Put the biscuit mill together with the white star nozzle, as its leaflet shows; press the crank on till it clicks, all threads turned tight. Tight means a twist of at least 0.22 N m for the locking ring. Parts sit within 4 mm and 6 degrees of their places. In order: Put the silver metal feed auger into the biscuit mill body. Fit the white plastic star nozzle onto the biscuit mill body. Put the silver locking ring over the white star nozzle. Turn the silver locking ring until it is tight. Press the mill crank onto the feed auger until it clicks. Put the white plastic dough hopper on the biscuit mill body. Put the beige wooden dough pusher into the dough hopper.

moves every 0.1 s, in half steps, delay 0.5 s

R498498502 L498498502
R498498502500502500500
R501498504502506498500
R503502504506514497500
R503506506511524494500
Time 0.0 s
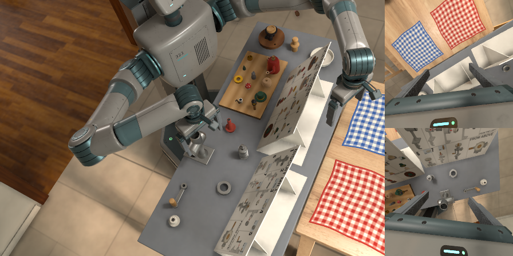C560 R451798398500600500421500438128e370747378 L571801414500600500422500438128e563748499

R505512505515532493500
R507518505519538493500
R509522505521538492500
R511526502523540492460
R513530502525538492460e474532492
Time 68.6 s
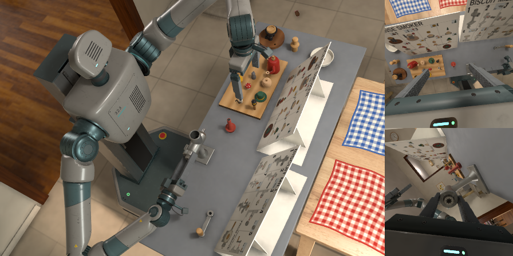C560 R431844408547500588433566536057e323850312 L493781441500600500452500412128e483734523

R500498502560498611500
R500498502560498611500
R500498502560498611500
R502498502560498611500
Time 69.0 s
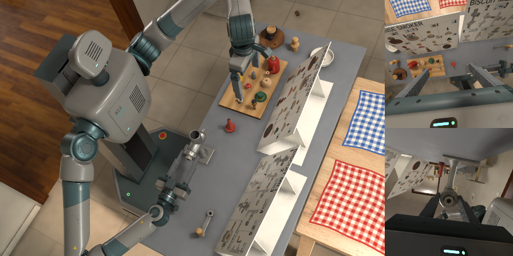C560 R431844408547500588412493547057e325842307 L493780441500600500452500412128e483734523

R502498502560498611500
R502498502560500611500
R502498502560500611500e524462486
R502500502560500611500
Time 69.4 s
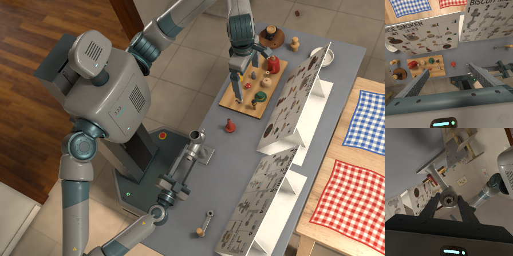C560 R431844408548500588442424531057e328834303 L493780441500600500452500412128e483734523

R502500502560500611500
R502500502560500611500
R502502502560500613500
R502502502560500613500
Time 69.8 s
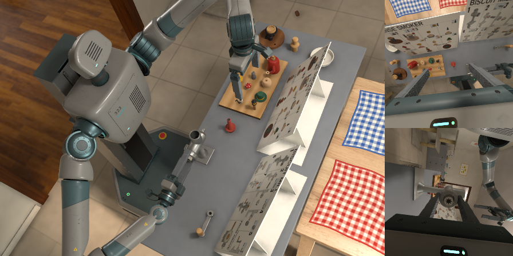C560 R431844408547500588506400496057e331828300 L493780441500600500452500412128e483734523

R502502502560500613500e531460491
R500502502560498611500
R500502502560498611500
R500502502560498611500
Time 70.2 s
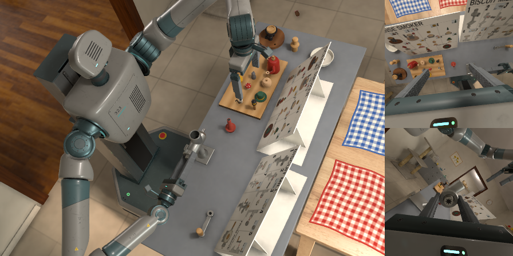C560 R431843408548499588566434464057e334822298 L493780442500600500452500412128e483734523

R500502502560498611500
R499502504560498611500e542452495
R499502504560498611500
R499502504560498611500
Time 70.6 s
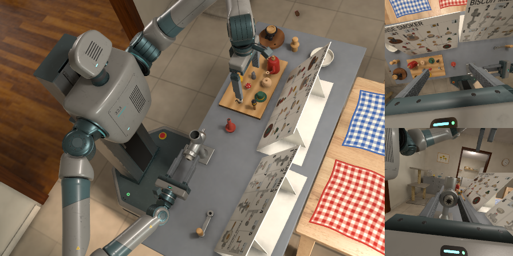C560 R431843408548499588587507452057e338815297 L494781442500600500452500412128e483734523

R499502504560496611500
R499502504557496606500
R499500504541498574500
hold
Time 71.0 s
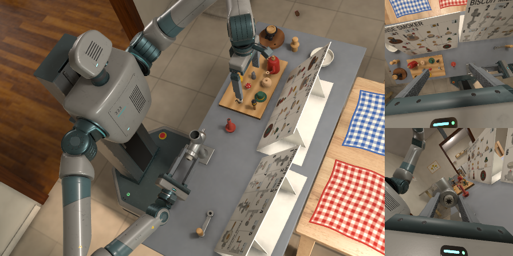C560 R431843408549500587563569465057e343808296 L494781442500600500452500412128e483734523

hold
hold
hold
R498500502509500519500e502504502
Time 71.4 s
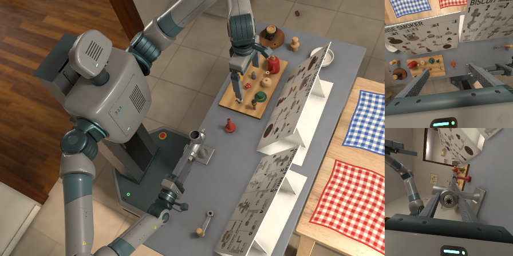C560 R431844408548500588496600502057e349800295 L494781442500600500452500412128e483734524

R498500502518500533500e500504500
R498500502518500531500
hold
hold
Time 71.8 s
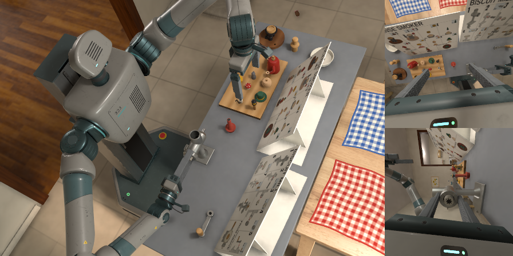C560 R431844408548500588486599507057e351798295 L493780441500600500452500412128e483734524

hold
hold
R499500504500498500512
hold
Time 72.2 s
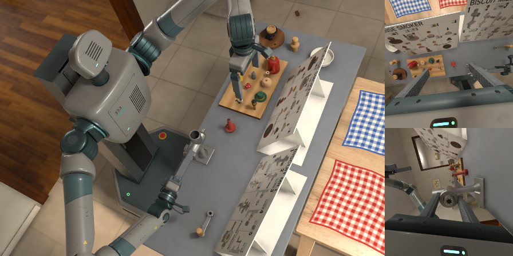C560 R431844408548500588472595515057e351799295 L493780442500600500452500412128e483734524

R498498502500500498500
hold
R496496503494500487500e488518500
R498498502482500469500e478530500
R498500502470500444500
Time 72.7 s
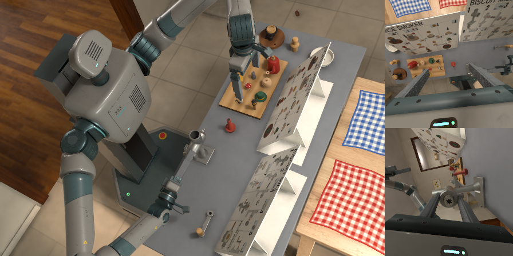C560 R431844408548501588469594516065e351798295 L493780442500600500452500412128e483734524

R498498500458500422500
R498498500450500409500
R498498502447500404500
R500498502446500402500
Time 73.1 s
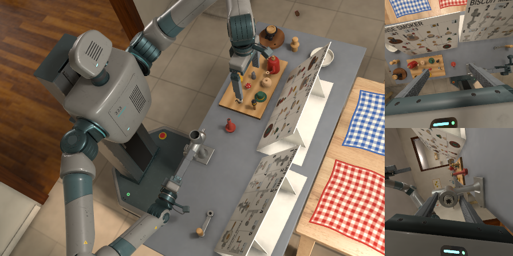C560 R431844408548500588471595515069e351799295 L494781442500600500452500412128e483734524

R500498502446500400500
R500500500446500400500
R498500500446502402500
R498498500452502411500
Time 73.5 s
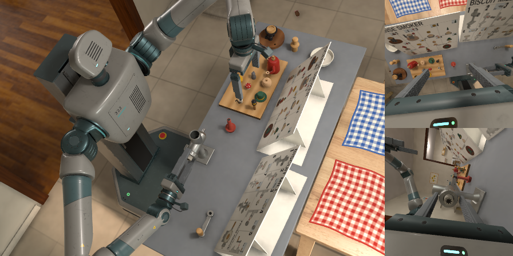C560 R431844408547500588513599493069e345806295 L493780441500600500452500412128e483734524

R498498502461500426500
R498498502473500450500
R498500502485500474500
hold
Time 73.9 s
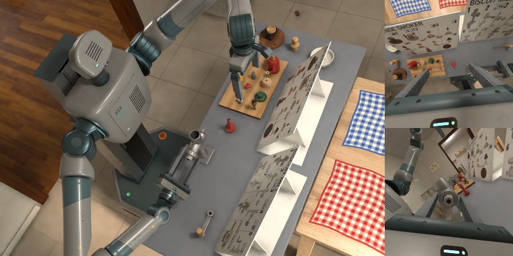C560 R431844408547500588566566465069e341812296 L493780442500600500452500412128e483734524

R498498502
hold
R500498502500500500460
R500498502500500500460
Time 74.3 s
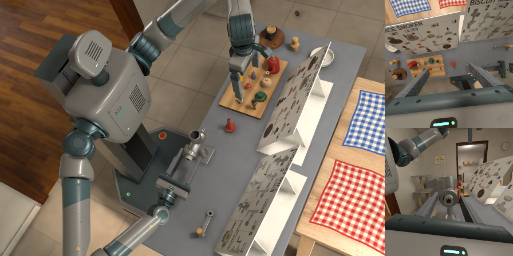C560 R431844408547500588587518453069e338817297 L493780441500600500452500412128e483734524

R498498502500500500460
R500500500500500500490
R500500500503500504490
R500500500512500520490
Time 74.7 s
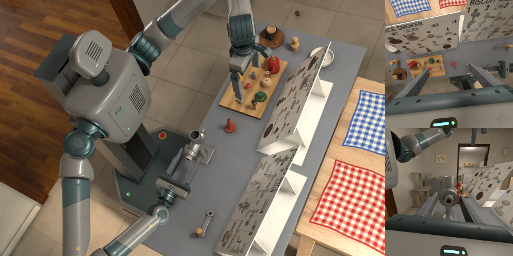C560 R431844408548500588587514453069e337818297 L493781441500600500452500412128e483734524

R500500500524500543500
R500500502536500567500
R500500502545500586500
R500500502551500597500
R500500502554500600500
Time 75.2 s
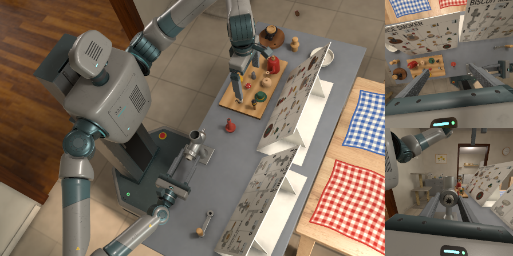C560 R431844408548500588587514453057e337818297 L493780442500600500452500412128e483734523

R500500502554500600500
R500500502554500598500
R500500502545500584500e530462495
R500500502534500565500
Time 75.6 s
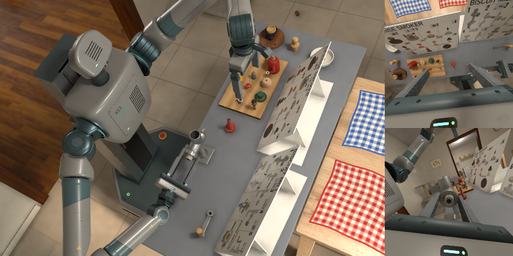C560 R431844409548500588576551459057e339815297 L493781442500600500452500412128e483734523

R500500502521500539500
hold
hold
hold
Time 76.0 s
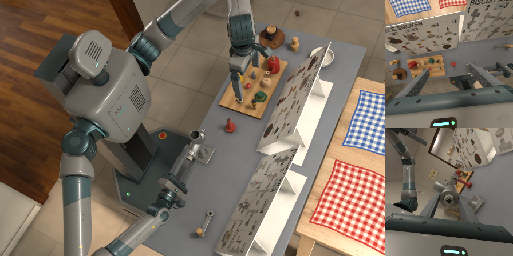C560 R431844409548500588523597488057e343809296 L493781442500600500452500412128e483734523

R500500502503500506513
hold
hold
hold
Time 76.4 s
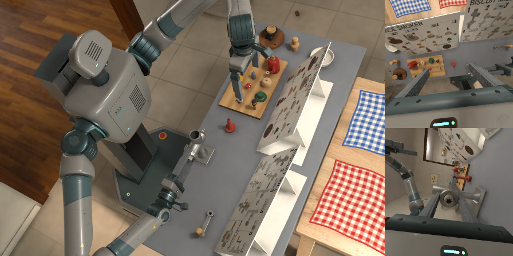C560 R431844409548500588503600499057e346805295 L493780441500600500452500412128e483734523

hold
hold
R493498495 L493502497500504500500
R489498486 L487508486498510500500
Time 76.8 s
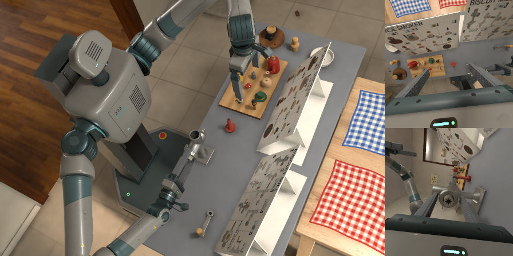C560 R432844409548500588501600500070e346805295 L494781441500600500452500412128e483734523

R483498471 L474522468498520500500
R476496457498500498500 L461534450498530500500
R474484444495500493500 L450544434500538500500
R476466433493498485500e431468498 L442550423498542500500e514512429
R484444422490498477500e419470500 L439556415498544500500
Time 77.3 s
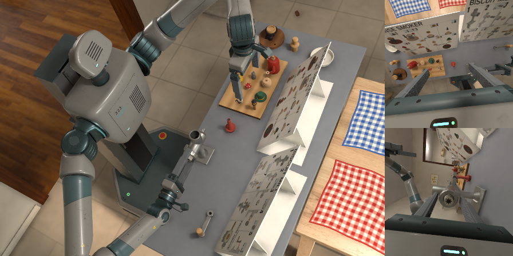C560 R431844408548500588500600500070e346805295 L493781441500600500451500413128e483734523

R491428412487500472500e416472504 L437560416496546501460
R498414409484500468500e422470507 L438564413496546501460
R504408408484500464500e436472505 L440566413494544503460
R509404409481500463500e453474508 L442572411492544503460
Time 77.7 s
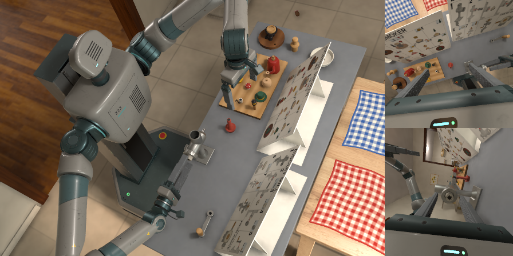C560 R428843401548500588501600499070e339800295 L488786433500600499438499421128e485736517

R511404411481500463500e461476507 L444576412492544503466
R511400413481502461500e473478507 L446578412490546502500
R512400415481502461500 L448578412490546502500
R514398416481502463500 L450578413490544502500
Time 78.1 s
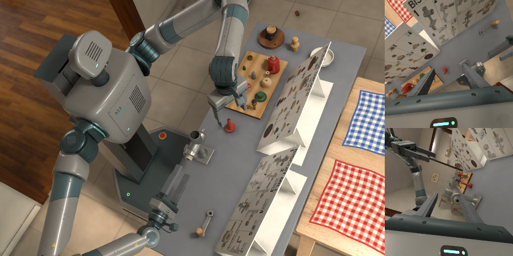C560 R426830384548499588519598490070e324795295 L476798416500600498417499444088e487739503

R516398418480500465500 L453578415492544499500
R517396420480500467500 L457578416492544499500
R517394422482500469500 L457580418491544497500e490558419
R518394426483500471500 L458580420489544498500e486560421
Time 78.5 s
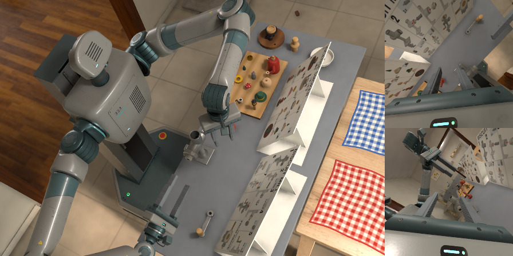C560 R428813367548498588541589479070e316790297 L466812399497600495405495469046e489746488

R519398432485500472500 L458580420489544498500e482560422
R518410440486500476500 L460580422489544498500
R516428451488500480500 L460580424489544498500
R510448466491500485500 L464574433487540496500
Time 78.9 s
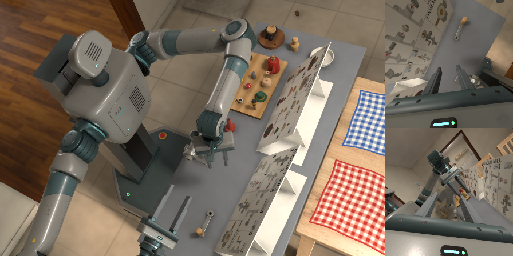C560 R431795352548499588559575469070e314787297 L458826384495600492400494497046e489756472

R506466479494500489500 L468564443487534498500
R503480491 L477550461487524498500
L488538476490516500500
R500496502 L492526489
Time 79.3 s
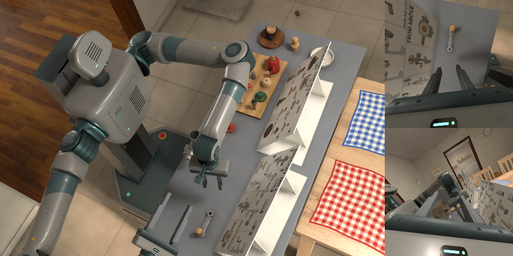C560 R434778339547500588570561462070e318782297 L451841369493599488403496524046e487767458

L495516497
hold
hold
L500498502
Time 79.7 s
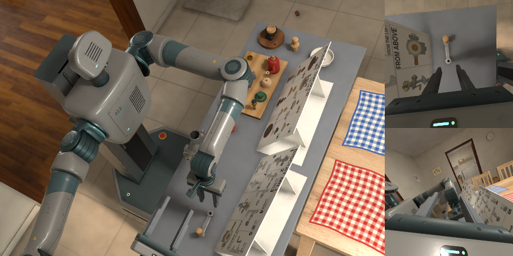C560 R436773335547500588574555461070e321780296 L446852359491598484410499543046e484777449

hold
hold
hold
hold
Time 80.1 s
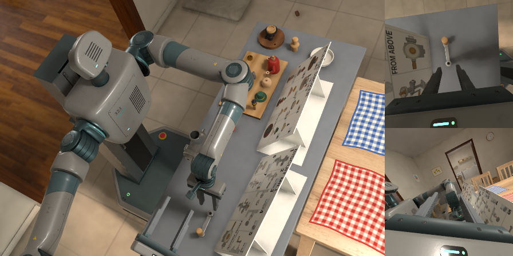C560 R436773335547500588574555461070e321780296 L445855358491598482411500545046e484780449

R499498504 L501496504
hold
hold
L499498504
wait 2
L498506500e497500496
L498514498
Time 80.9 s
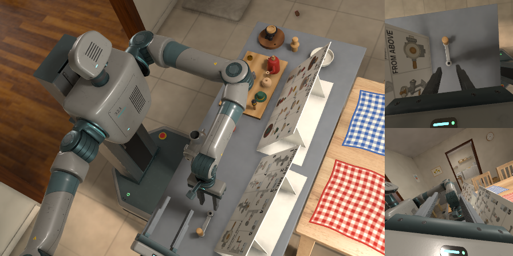C560 R436773335547500588574555461070e321780296 L446855358491598482411500545046e484780449

L497532496
L495548495
L495558493498500500500
L492560491
R499496504 L494554491
L495548493
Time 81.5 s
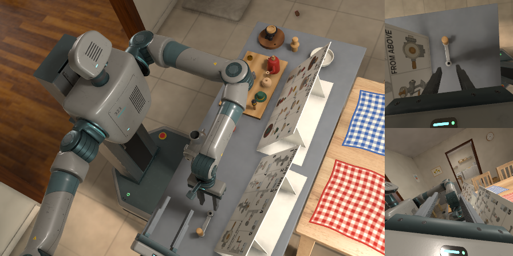C560 R436773335547500588574555461070e321780296 L445856358491598482411500545046e484780449

L497534494
L496522499
hold
hold
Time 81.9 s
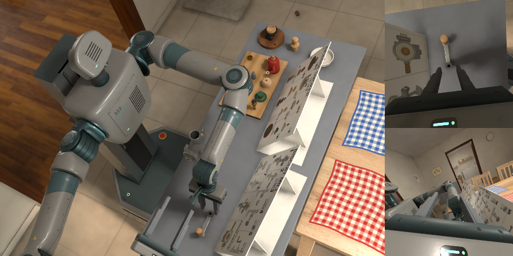C560 R436773335547500588574555460070e321780296 L445866356490598481411500545046e483786447

hold
L500498502500500500460
L500498502500500500460
L500498502500500500474
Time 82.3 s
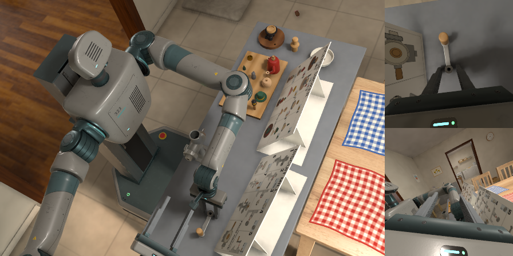C560 R436773335547500588574555461070e321780296 L444873355490598481411500545046e482792445

hold
hold
hold
L499490504
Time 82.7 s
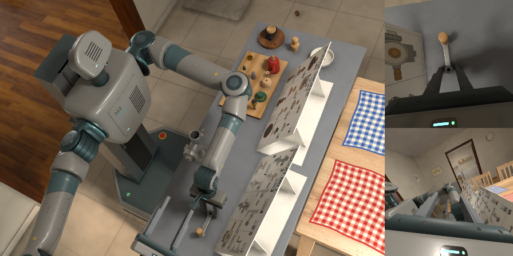C560 R436772335547500588574555461070e321780296 L444873355490598481411500545025e482792445

Re506502499 L501482504e500486500
L501464508
L504450511498496500500
L512436520497484505500
L519428529497472509500
L524430534496462513500
L520434535495458517500e530470558
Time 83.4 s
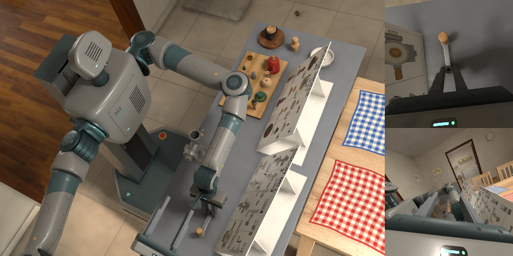C560 R436773335547500588574555461070e321780296 L444872355490598481411500545025e482791445

Re502492502 L518442535493458517500
L516446534493460519500
L514448532493460519500
L512452532494460521500
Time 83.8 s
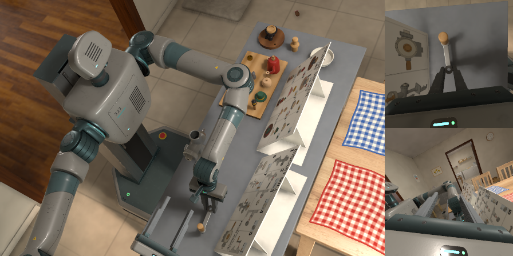C560 R436773335547500588574555461070e321780296 L446863358490597479407499537025e485785450

L512454532494460521500
L512456532494460523500
L510458533494462523500
L510460533494462525500e518496560
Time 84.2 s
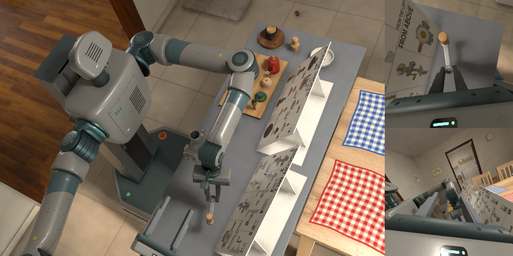C560 R436773335547500588574555460070e321779297 L449853363487596473402491516025e491780461

L508462533494464525500
L508462533497464527500
L506464534497464527500
L506466534497464529500
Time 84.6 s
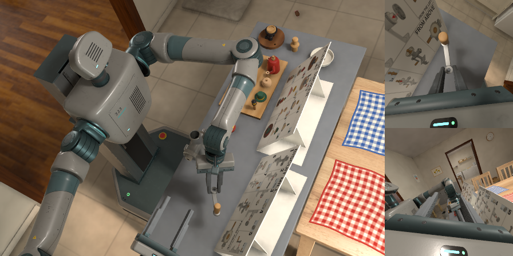C560 R436772335547500588574555461070e321779297 L452845368483592466403479492025e495778472

L502468536495466529500
L502470536497466529500
L502470536497466531500
L500472536498468533500
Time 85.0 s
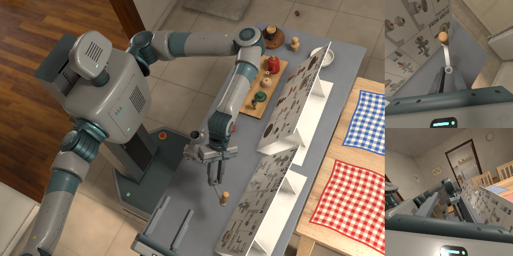C560 R436772335547500588574555461070e321778297 L453838373478588458411464471025e498777483

L501474538498468533500
L501476538498470533500
L501474538500470533500e503514564
L499474539500470535500e501514563
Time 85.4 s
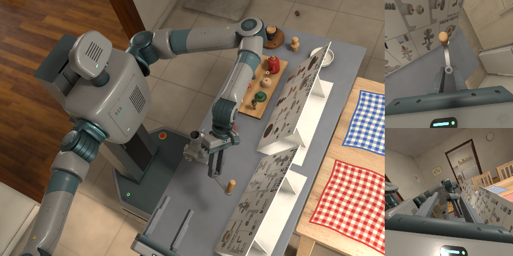C560 R436773335547500588574555461070e321779297 L455832380473582450430447452025e500779494

Re504504499 L497476541500472535500e499514565
L497480541500472536500e495516566
L497480543500474536500e494518568
L499480543501474538500e493524564
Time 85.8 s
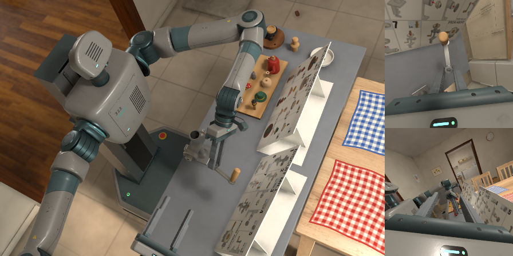C560 R436772335547500588574555461070e321779297 L455828386468576443453435440025e501781506

L497478543501476538500
L496482545501476538500
L496484545503476538500
L496484545503478540500
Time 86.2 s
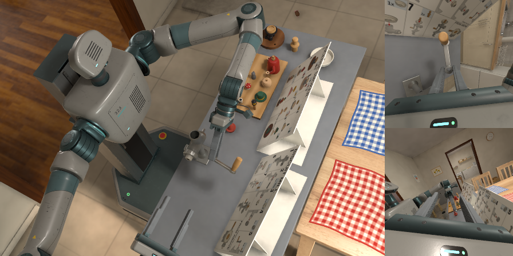C560 R436773335547500588574555460070e321779296 L455824393463568437479428434025e501783518

L496484547503478540500
L497486551503480540500
L497486553503480540500
L497488553503482542500
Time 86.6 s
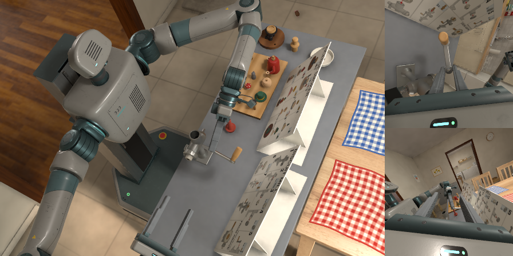C560 R436772335547500588574555460070e321778296 L454820400459559431507427433025e499787530

L497490555503484542500
L498492557503484542500
L498496559505484542500
L496502562506484544500
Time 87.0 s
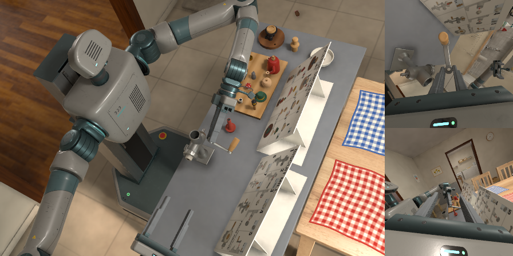C560 R436773335547500588574555461070e321778296 L454818407456551426531432434025e496791542

L497512563506486544500
L495524564507486543500
L491544563509486543500
L486564559509486541500
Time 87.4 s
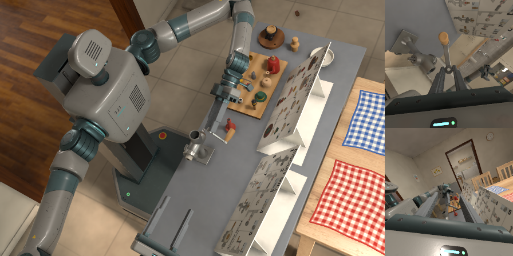C560 R436772335547500588574555460070e321778296 L454816418452540422557446438025e490796555

L483584554511486539500
L482596546512488534500
L482592536511490527500
L484580523510492521500
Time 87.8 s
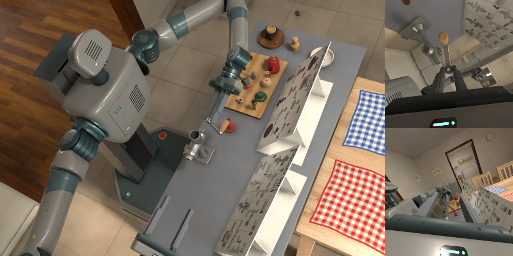C560 R436772335547500588574555460070e321778296 L453818429451530418575467443025e482801569

L485554509506494513500
L487530496503496508500e505510495
L488512490
L490502490
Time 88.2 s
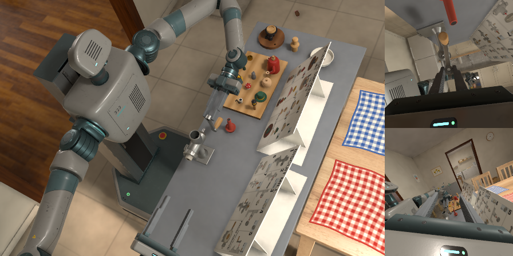C560 R436772335547500588574555460070e321778296 L451832438451523416585490448025e473807579

L495498493
hold
hold
hold
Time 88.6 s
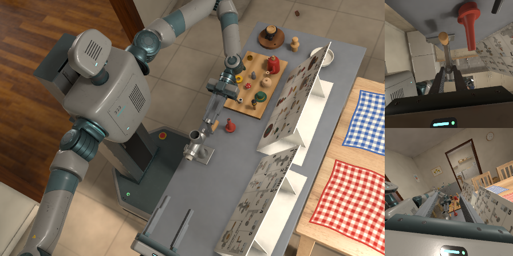C560 R436772335547500588574555460070e321778296 L448843440453521415588501452025e470810581

hold
L498498500500498500500
L496500501
hold
